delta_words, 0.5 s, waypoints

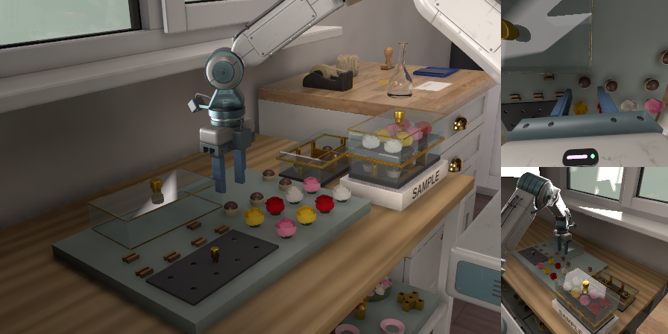R -54 387 952, 0 100 0, 62 1 79, 48. Base. Camera 480, -1 35 94, 100 4 0

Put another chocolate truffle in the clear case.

R left 1 down 55 B500500500
